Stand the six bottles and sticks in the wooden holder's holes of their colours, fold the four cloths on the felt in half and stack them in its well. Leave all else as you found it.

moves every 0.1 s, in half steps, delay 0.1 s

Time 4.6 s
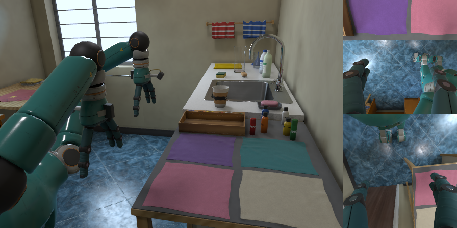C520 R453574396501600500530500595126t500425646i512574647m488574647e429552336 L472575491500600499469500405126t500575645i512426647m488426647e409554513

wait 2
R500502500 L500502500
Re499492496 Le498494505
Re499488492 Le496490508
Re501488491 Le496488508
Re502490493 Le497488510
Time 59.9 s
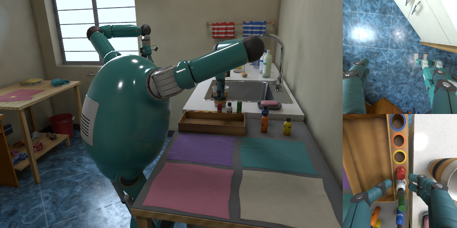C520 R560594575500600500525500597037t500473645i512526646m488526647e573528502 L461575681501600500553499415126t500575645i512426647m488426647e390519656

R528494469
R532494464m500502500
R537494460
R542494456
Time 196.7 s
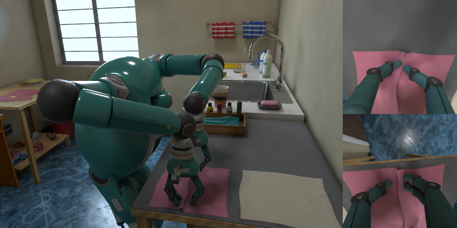C520 R503622412499600500404499528021t500477645i512515647m488514646e437538390 L515623457499600500596501473013t500516645i512497647m488476647e541546525

Rt500507498 Lt500491497i500506497m500507499
Rt500505499i500494498m500496499 Lm500506498
Rt500496502i500502501m500503502 Lt500494498i500507498m500505499
Rt500500503i500499502m500499502 Lt500494498i500507497
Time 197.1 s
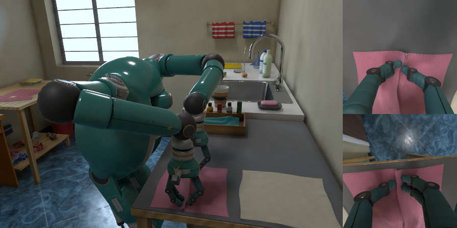C520 R503622412499600500404499528009t500483643i512510645m488509645e437538390 L515623456498600500596501473004t500511644i512497647m488482645e541546525

hold
R500502500t500502501i500497501m500497501 Lt500494498
Rt500504500i500496500m500495500 Lm500501500
Rt500505500i500495500m500495500 Li500508497
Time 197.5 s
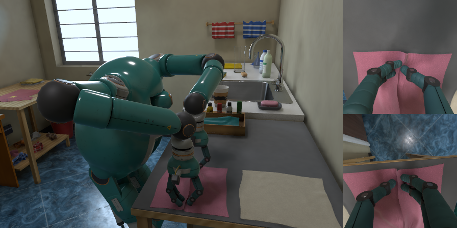C520 R503622412500600500404500528008t500483646i512509647m488508647e437538390 L515623456499600500596501473002t500510644i512497647m488484645e541546525

Rt500505500i500494500m500494500
Rt500505500i500499500m500495500 Lm500501500
Rt500505500m500496500
Rt500505500 Lt500494498
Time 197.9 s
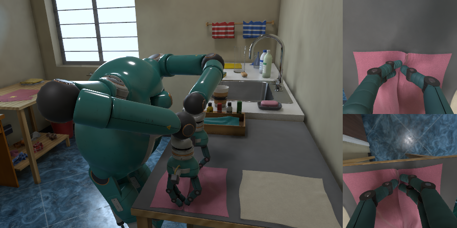C520 R503622412499600500404499528000t500489646i512508647m488504648e437538390 L515623456499600500596501473001t500510644i512497647m488485645e541546525

Rt500506499m500498499
Rt500507499
Rt500503498i500498499m500496498 Lm500501500
Rt500506497i500495498m500493497
Rt500509496i500492497m500490496 Li500509497
Rt500510496m500490496 Lt500494498
hold
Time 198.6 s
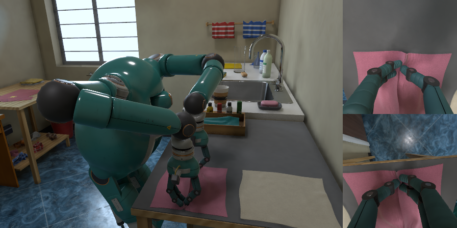C520 R503622412499600500404499528000t500492646i512505646m488504647e437538390 L515623456499600500596501473001t500509644i512497647m488486645e541546525

Li500509496
Lt500493498m500501500
hold
Lt500493497
Lt500493497m500501500
hold
hold
hold
hold
hold
R500506500 L500506500
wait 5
R502508499
hold
hold
R500504500t500511495i500494497m500488495
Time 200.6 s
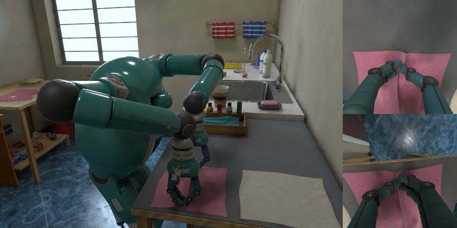C520 R503622412499600500404499528000t500492646i512505646m488504647e437538390 L515623456499600500596501473000t500509645i512497648m488487645e541546525

R500500500t500514493i500491496m500486494
R502496499t500510495i500495497m500491496
R504494499t500503498i500501499m500499498
R506494498t500493500i500509501m500510499
R508496497t500496500i500505501m500506499
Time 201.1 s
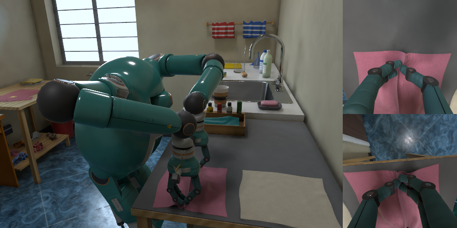C520 R504621411499600500404499528000t500492645i512507646m488506646e437538390 L515623456499600500596501473000t500509645i512497648m488487645e541546525

R508498497501500502500t500488500i500512501m500514500
R506500498t500496500i500505500m500506500
R508502497t500491500i500510500m500510500
R508502497
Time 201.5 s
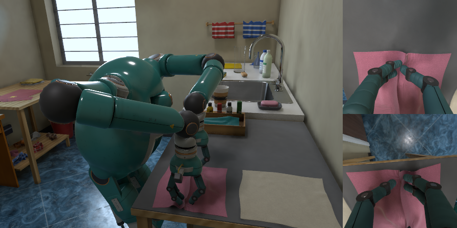C520 R505621411499600500404499528016t500483645i512516646m488516646e439538390 L515623456499600500596501473000t500509645i512497648m488487645e541546525

R506502498
R504502499i500502500
hold
hold
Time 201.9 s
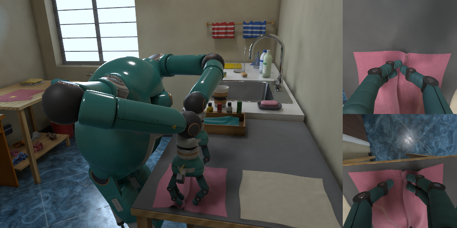C520 R506621411499600500404499528026t500478645i512521646m488521646e440539389 L515623456499600500596501473000t500509645i512497648m488487645e541546525

R504502499
R508504497
R506506498
R504508499
R502508499
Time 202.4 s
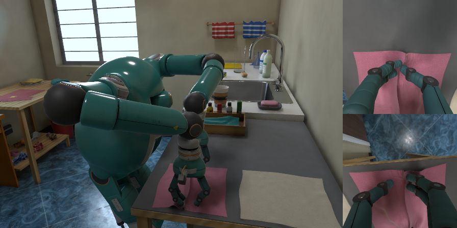C520 R507622410499600500404499528026t500478645i512521646m488521646e441539389 L515623456499600500596501473000t500509645i512497648m488487645e541546525

hold
R500506500
Rt500503500i500496500m500497500
Rm500496500
Rt500504500
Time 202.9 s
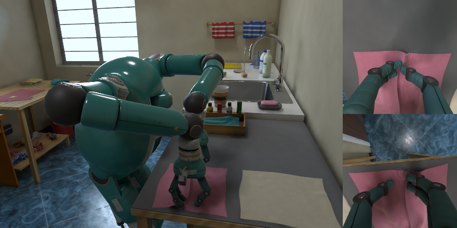C520 R507622410499600500404499528024t500479645i512522647m488520646e441539389 L515623456499600500596501473000t500509645i512497648m488487645e541546525

Rt500504500i500499500m500496500
Rt500505500m500496500
Rt500504500m500496500
Rt500505500m500496500
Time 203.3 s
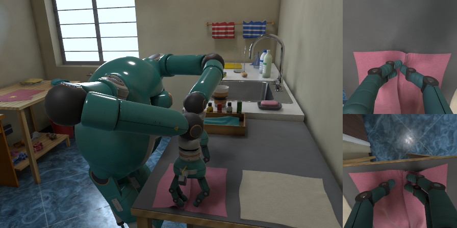C520 R507622410499600500404499528019t500482646i512522647m488515646e441540389 L515623456499600500596501473000t500509645i512497648m488487645e541546525

Rt500505500i500499500m500496500
Rt500506500m500496500
Rt500506500i500499500m500495500
Rt500502499m500495500
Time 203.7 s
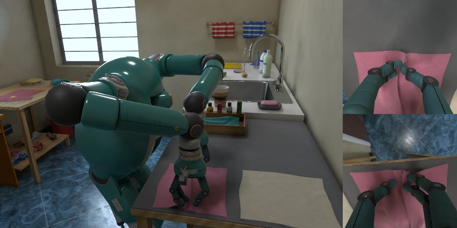C520 R508622410499600500404499528016t500485647i512522647m488513647e441539389 L515623456498600500596501473000t500509645i512497648m488487645e541546525

Rm500494500
Rt500504499i500499500m500498499
Rt500507498i500497499m500496498
Rt500509497i500495498m500495497
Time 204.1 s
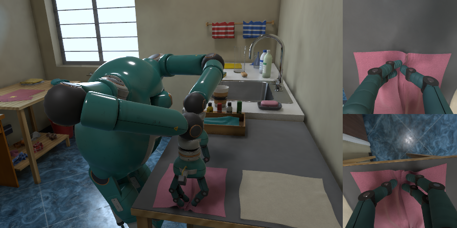C520 R507622410499600500404499528010t500488645i512520647m488511647e441539389 L515623456499600500596501473000t500509645i512497648m488487645e541546525

R499506498t500508497i500494498m500493497
Rm500494498
hold
hold
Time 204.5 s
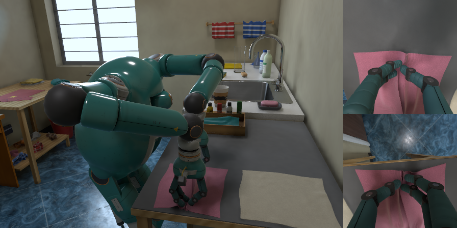C520 R507622410498600500404498528001t500494643i512516645m488509645e441540389 L515623456499600500596501473000t500509645i512497648m488487645e541546525

Rt500503499i500498500
Ri500498500
hold
Rm500494499
Rt500503499
hold
Rt500504499i500498500m500494498
hold
Ri500498499
R502506499t500504498i500497499m500493498
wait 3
Rt500509496i500495498m500489496 Lt500488494i500513493m500504498
Rt500516492i500489496m500484493 Lt500481490i500518490m500509496
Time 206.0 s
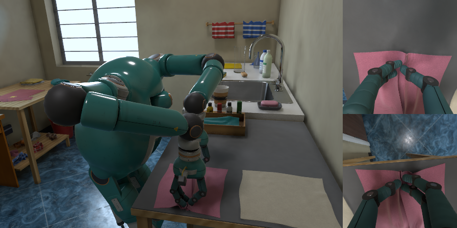C520 R507622410498600500404498528000t500495644i512513645m488509646e441540389 L515623456499600500596501473000t500508645i512497647m488488645e541546525

Rt500516491m500483493 Lt500481490i500519490m500509496
Ri500490496
Rt500515491m500482492
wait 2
R501502497 L502502499
R501498497 L502498499
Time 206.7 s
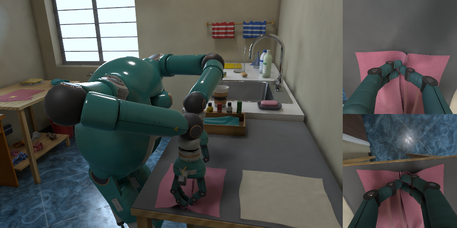C520 R507622410498600500404498528000t500497643i512510644m488509646e441539389 L515622456499600500596501473000t500506644i512498647m488491643e541546525

R499490498499498498500 L500492500500498500500m500506498
R500484500 L500486500
R500482500500498500500 L500480500500496500500t500484491
R500480500500496500500t500515492 L500478500
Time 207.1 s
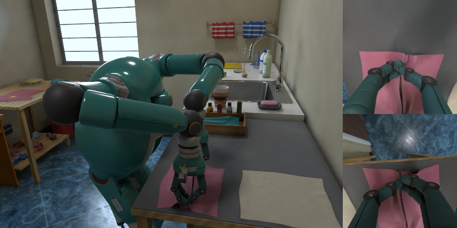C520 R507619410499600500404499526000t500497643i512509644m488507646e440538389 L515619456499600500597501474000t500505643i512498647m488492643e541544525

R499478498500496500500 L498476501500496500500
R500478500500496500500 L498476501
R500476500i500492497 L500476500502496499500
R500476500500496500500 L500476500
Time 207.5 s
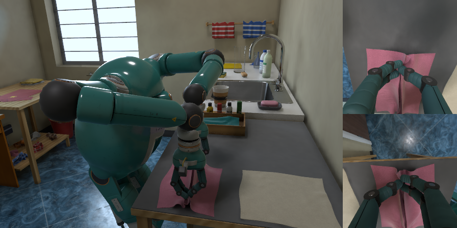C520 R507614410499600500403499524000t500498643i512509644m488507646e438537390 L515614456499600500597501477000t500505643i512498647m488492643e540541525

R500476500500496500500 L500476500499496498500
R499476498500496500500m500483492 L500476500
R500478500 L500476500500496500500
R500480500500498500500 L500478500
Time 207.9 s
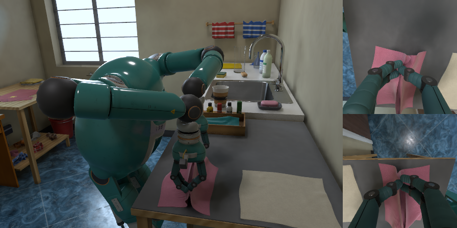C520 R507609410500600500402500521000t500497643i512509644m488507646e437536390 L515609456500600500598500479000t500505643i512498647m488492643e540538526

R500480500499496498500t500515491 L500480500500498500500
R500482500 L500484500500498500500
R500486500500498500500 L500488500500498500500
R500490500 L500490500500498500500
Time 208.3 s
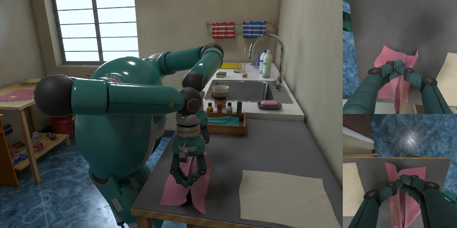C520 R507605410501600500402501519000t500497643i512509644m488507646e436535391 L515605456500600500598500481000t500505643i512498647m488492643e540535526

L500494500
hold
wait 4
R500492500 L500492500
R500484500 L501484502
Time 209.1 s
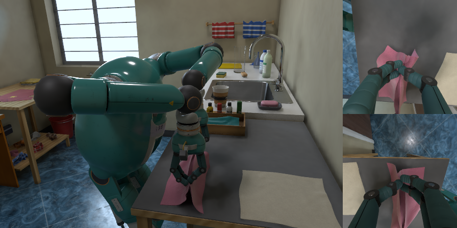C520 R507604411500600500402500519000t500497643i512509644m488507646e436535391 L515604456500600500598500481000t500505643i512498647m488492643e540535526

R499478503500502500500 L503478503499502498500
R499476503 L503476503
R499474504500502500500 L503474503500502500500
R499474504500504500500 L503474503
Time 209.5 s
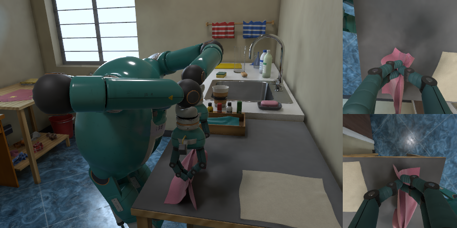C520 R507599411501600500402501520000t500497643i512509644m488507646e435534391 L516599457500600500598499480000t500505643i512498647m488492643e540532527

R500474506 L504474505500504500500
R498476507501504502500 L504476507500506500500
R499482511501504502500 L507482508
R500488513500504500500 L510488509502504499500
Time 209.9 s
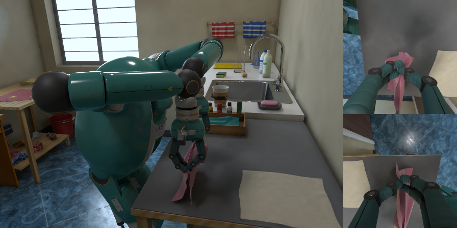C520 R506593413500600500403500523000t500497643i512509644m488507646e435533391 L517593458500600499597500477000t500505643i512498647m488492643e540529529

R501492515500506500500 L511492513502508499500
R500492517500508500500 L510492518501508502500
R501494523500508500500 L513494521501508502500
R503494528500508500500 L517494524500508500500
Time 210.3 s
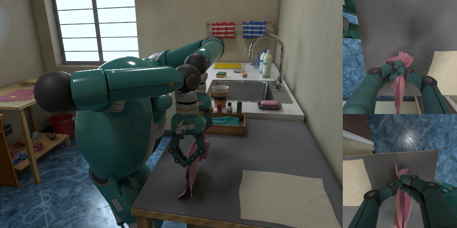C520 R507591416501600500404500528000t500498643i512509644m488507646e437533391 L519591461500600500596500472000t500505643i512498647m488492643e543529533

R503494533501510502500 L520494527500510500500
R504494537501512502500 L521494531500510500500
R505494540500512500500 L524494534500512500500
R506494542500512500500 L526494538500514500500m500506497
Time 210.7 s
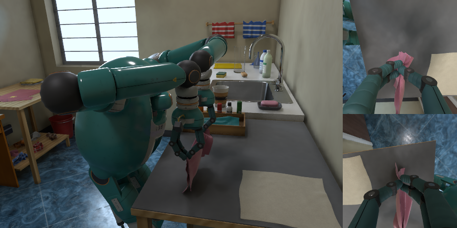C520 R508590424500600500406500535000t500498643i512509644m488507646e442534391 L523590467500600500594500465000t500505643i512498647m488492643e547528540

R505494547500514500500 L527494541502514499500
R507496551500514500500e539496502 L529496541503514501500
R507496551500514500500 L529496541501514502500
R505496551501516502500 L529498543500516500500
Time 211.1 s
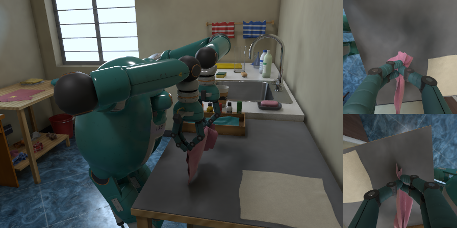C520 R509589434501600500411501545000t500498643i512509644m488507646e450533391 L530589476500600500589500455000t500505643i512498647m488492643e552528549

R506498553501516502500 L529498541502516499500
R505498551500516500500 L530498538502516499500
R504498549500518500500 L529498535500518500500
R504500547500518500500 L528498533500518500500
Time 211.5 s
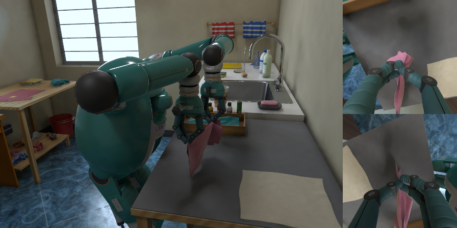C520 R510588446500600500417501556000t500498643i512509644m488507646e461534392 L536588485500600500583500444000t500505643i512498647m488492643e556529558

R504502547500518500500 L527500531502518499500
R504500547501520502500 L527500529503518501500
R503500546501520502500 L528500526501520502500
R503500546500520500500 L527500524500520500500
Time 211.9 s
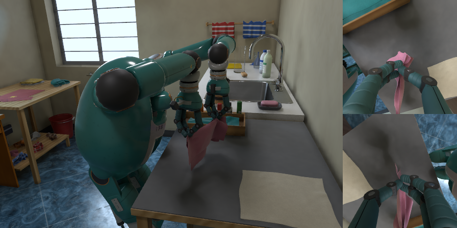C520 R511588456500600500426500567000t500498643i512509644m488506646e472534395 L542588492500600500574500433000t500505643i512498647m488492643e558530565

R502500548500522500500e545490520 L527500523500520500500
R502500548500522500500e546488524 L527500523500522500500
R504500549500522500500e549492525 L527500523500522500500
R504502549501522502500e548490528 L526502521502522499500
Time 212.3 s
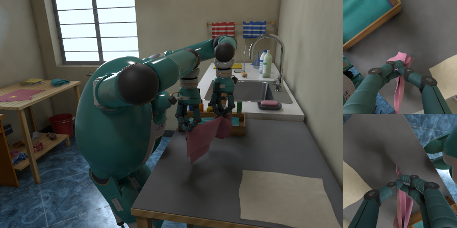C520 R512588467500600499438501578000t500498643i512509644m488506646e483532400 L548588497500600500562500422000t500505643i512498647m488492643e560532571

R504498549500524500500e547488532 L525498519502524499500
R504500547500524500500e545492533 L525500517500524500500
R504502549500522500500e545494533 L523500517500522500500
R504498549500522500500e543488538 L523498517500522500500
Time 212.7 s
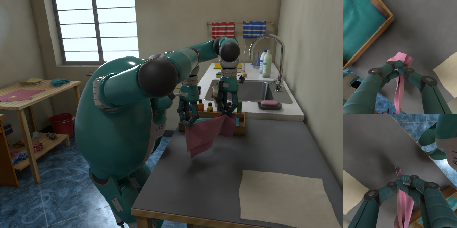C520 R513588478500600500453500588000t500498643i512509644m488506646e493529408 L554588501500600500547500412000t500505643i512498647m488492643e560533576

R504500549501522502500e540490537 L519502519500522500500
R504500549502522499500e536490538 L518500517500522500500
R504500547500522500500e535488541 L516498516500520500500
R505502545500522500500e531486542 L513502514500520500500
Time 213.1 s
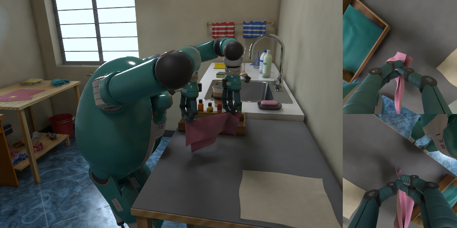C520 R514588489500600500468500595000t500498643i512509644m488506646e502527417 L558588505500600500532500405000t500505643i512498647m488492643e561535580

R505500547500520500500e529486543 L513500514500520500500
R504500547500520500500e529490543 L513500514500520500500
R503502546500520500500 L510502516500520500500
R504502543500520500500 L509502514502520499500
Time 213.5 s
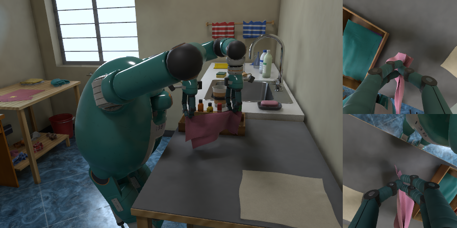C520 R515589499500600500484500599000t500498643i512509644m488506646e509524427 L561589508500600500517500401000t500505643i512498647m488492643e561536583

R504500543502518499500i500491496 L509500514502518499500
R504502541502518499500 L506502513500518500500
R503502539500518500500 L505502513500518500500
R503502539500516500500 L504502511500516500500
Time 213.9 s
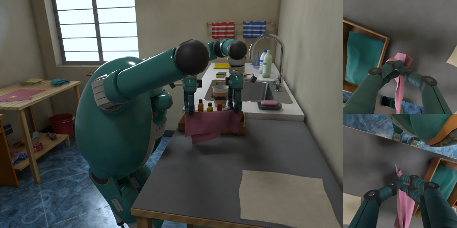C520 R516589509500600500498500600000t500498643i512509644m488506646e513523436 L562589511500600500502500400000t500505643i512498647m488492643e561537586

R504502537500516500500 L504502511500516500500
R503502535500516500500 L501502510500516500500
R503502533500514500500 L501502510500514500500
R502502531500514500500 L501502510500514500500
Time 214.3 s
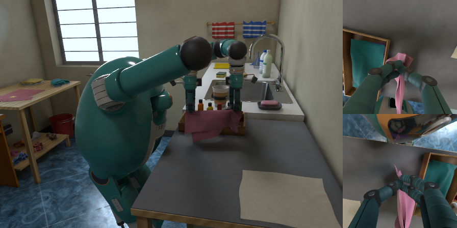C520 R517589517500600500510500600000t500498643i512509644m488506646e516522444 L563589513500600500490500400000t500505643i512498647m488492643e561537588

R503502528500514500500 L501502508500514500500
R503502527500512500500 L501502508500512500500
R502502525502510499500e502492525 L500502506500510500500
R501502523502510499500 L498502507500510500500
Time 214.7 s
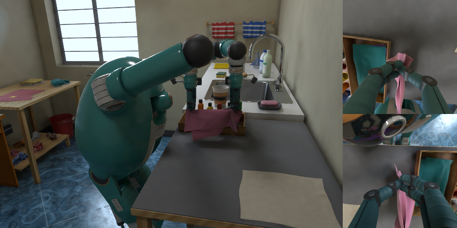C520 R518590523500600500520500598000t500498643i512509644m488506646e517521450 L563590516500600500481500402000t500505643i512498647m488492643e561538590

R503502520500508500500 L498500507500510500500
R501502516500508500500 L499502504501508502500
R501500510 L501500502
hold
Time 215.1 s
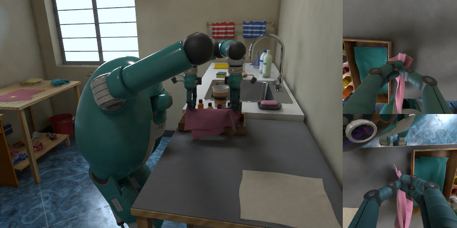C520 R518590527500600500526500597000t500498643i512509644m488506646e518520454 L563590517500600500474500403000t500505643i512498647m488492643e561538591

hold
hold
hold
hold
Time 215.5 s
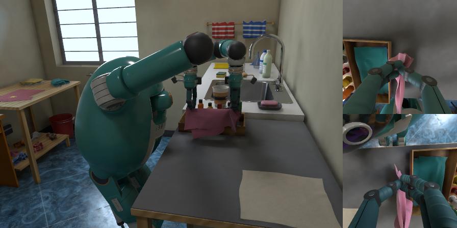C520 R518590527500600500526500597000t500498643i512509644m488506646e518520454 L563590517500600500474500403000t500505643i512498647m488492643e561538591

hold
R501502502 L501504502
R499506504 L499506504
R498508507 L501508508
R498508507 L501508508
R499510509 L499510509
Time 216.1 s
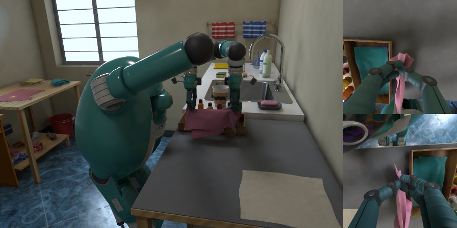C520 R518591528501600500526500597000t500498643i512509644m488506646e519521455 L563591518500600500474500403000t500505643i512498647m488492643e561539592

R499512511 L499510509
R499512511 L501510510
R499510511 L500512513
R500512513 L500514513
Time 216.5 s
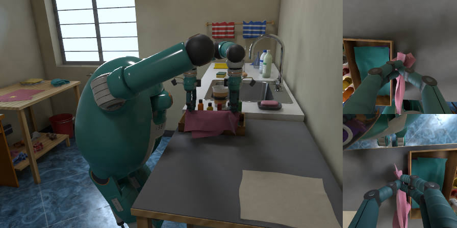C520 R518594530500600500526500597000t500498643i512509644m488506646e520522457 L563594520500600500474500403000t500505643i512498647m488492643e560540595

R501514515 L501512515
R501514515 L501512515
R501514515 L501514515
R501514515 L501514516
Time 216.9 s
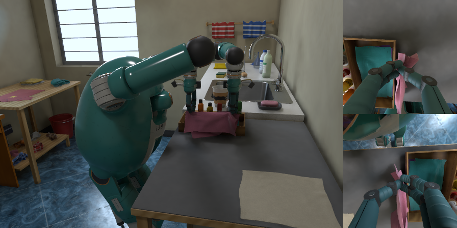C520 R518597534500600500526500597000t500498643i512509644m488506646e521524461 L563597523500600500474500403000t500505643i512498647m488492643e560541598

R501512516 L502514518
R502512518 L503514520
R503514520 L503514520
R503516520 L504514518
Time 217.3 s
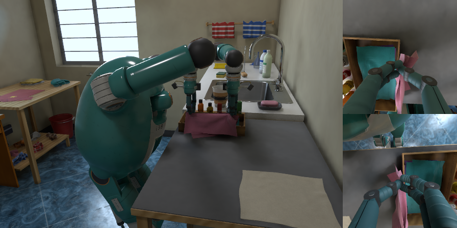C520 R519600537500600500526500597000t500498643i512509644m488506646e522526465 L563600527500600500475500403000t500505643i512498647m488492643e559543602

R502516518 L504514518
R502516518 L505516520
R504516518 L505518520
R504518518e501504523 L505518520
